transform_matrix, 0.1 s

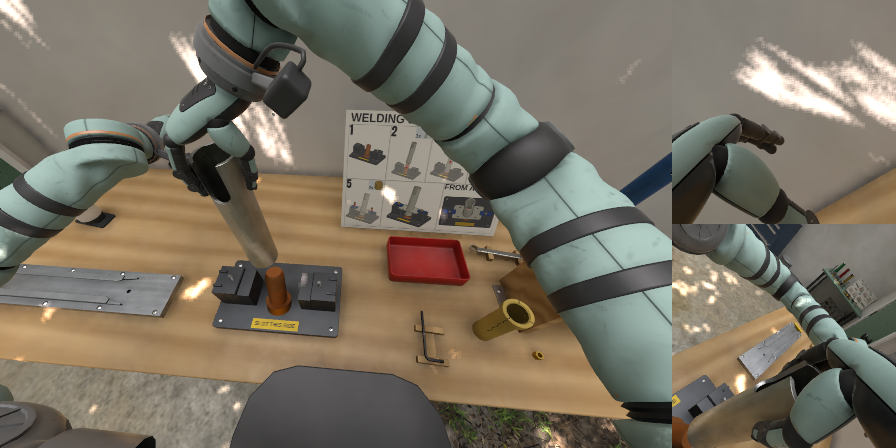R 336 155 1167, 0 0 -100, -17 99 0, 41, tips 12 13 104, 18 66 105, 3 66 105. L 559 377 1053, 46 12 -88, -85 -23 -47, 81, tips 13 10 103, 18 -89 104, 3 -89 105. Base. Head 5 45. Camera 143 8 1353, 61 6 -79, 8 -100 -1
right matrix: -0.986 -0.166 0.000 0.336 -0.166 0.986 -0.003 0.155 0.001 -0.003 -1.000 1.167; gripper: 0.041; thumb: 0.012 0.013 0.104; index: 0.018 0.066 0.105; middle: 0.003 0.066 0.105
left matrix: 0.255 -0.852 0.457 0.559 -0.967 -0.225 0.119 0.377 0.001 -0.472 -0.881 1.053; gripper: 0.081; thumb: 0.013 0.010 0.103; index: 0.018 -0.089 0.104; middle: 0.003 -0.089 0.105
base: 0.000 0.000 0.000
head: 0.080 0.780

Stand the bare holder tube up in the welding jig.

right matrix: -0.983 -0.174 -0.063 0.345 -0.174 0.985 0.000 0.156 0.062 0.011 -0.998 1.160; gripper: 0.026; thumb: 0.014 0.037 0.099; index: 0.017 0.050 0.102; middle: 0.003 0.057 0.103
left matrix: 0.255 -0.852 0.457 0.560 -0.967 -0.226 0.119 0.378 0.002 -0.472 -0.882 1.053
head: 0.078 0.783
